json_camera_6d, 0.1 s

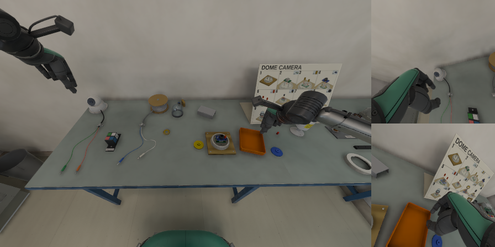R 318 18 510, 0 67 74, 42 -67 61, 9, tips 14 30 125, 15 63 125, 6 44 74, -10 40 66, -21 39 60. L -383 -128 421, 0 67 74, 49 64 -59, 14, tips 15 -26 125, 15 -67 126, 6 -43 75, -10 -40 66, -22 -39 60. Base. Head 0 32. Camera 1178, 0 -68 -74
{"right": {"position": [0.318, 0.018, 0.510], "rotation": [-0.907, -0.315, 0.281, 0.422, -0.670, 0.610], "gripper": 0.009, "thumb": [0.014, 0.030, 0.125], "index": [0.015, 0.063, 0.125], "middle": [0.006, 0.044, 0.074], "ring": [-0.010, 0.040, 0.066], "little": [-0.021, 0.039, 0.060]}, "left": {"position": [-0.383, -0.128, 0.421], "rotation": [0.873, -0.361, 0.329, 0.489, 0.644, -0.589], "gripper": 0.014, "thumb": [0.015, -0.026, 0.125], "index": [0.015, -0.067, 0.126], "middle": [0.006, -0.043, 0.075], "ring": [-0.010, -0.040, 0.066], "little": [-0.022, -0.039, 0.060]}, "base": [0.000, 0.000, 0.000], "head": [-0.001, 0.563]}

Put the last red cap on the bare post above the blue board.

{"right": {"position": [0.367, 0.014, 0.523], "rotation": [-0.830, -0.416, 0.373, 0.558, -0.614, 0.558], "gripper": 0.009, "thumb": [0.015, 0.031, 0.125], "index": [0.015, 0.064, 0.125], "middle": [0.006, 0.044, 0.074], "ring": [-0.010, 0.040, 0.065], "little": [-0.021, 0.039, 0.060]}, "left": {"position": [-0.383, -0.128, 0.421], "rotation": [0.873, -0.361, 0.330, 0.489, 0.644, -0.589], "gripper": 0.014, "thumb": [0.015, -0.026, 0.125], "index": [0.015, -0.067, 0.126], "middle": [0.006, -0.043, 0.075], "ring": [-0.010, -0.040, 0.066], "little": [-0.022, -0.039, 0.060]}, "base": [0.000, 0.000, 0.000], "head": [0.000, 0.563]}
